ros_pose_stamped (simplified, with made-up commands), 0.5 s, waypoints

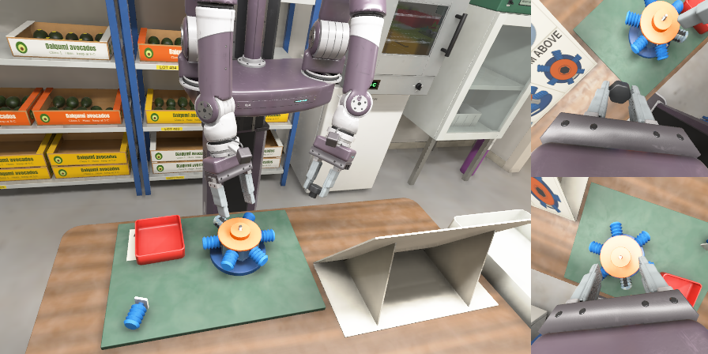R 377 -207 159, 38 13 -92, 32 -95 0, 66. L 390 1 168, 20 -39 -90, -90 -43 -1, 36. Base. Camera 876 -432 656, -69 40 -60, 42 90 12
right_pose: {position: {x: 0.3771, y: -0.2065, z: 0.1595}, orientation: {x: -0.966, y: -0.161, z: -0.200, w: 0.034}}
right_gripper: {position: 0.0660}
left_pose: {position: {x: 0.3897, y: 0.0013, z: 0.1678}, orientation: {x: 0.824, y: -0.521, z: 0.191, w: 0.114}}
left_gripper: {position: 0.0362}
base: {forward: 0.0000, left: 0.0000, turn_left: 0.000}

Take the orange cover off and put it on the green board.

right_pose: {position: {x: 0.4034, y: -0.1991, z: 0.1110}, orientation: {x: -0.964, y: -0.167, z: -0.204, w: 0.036}}
left_pose: {position: {x: 0.3890, y: 0.0014, z: 0.1683}, orientation: {x: 0.824, y: -0.521, z: 0.192, w: 0.115}}
left_gripper: {position: 0.0004}
base: {forward: 0.0000, left: -0.0001, turn_left: 0.000}
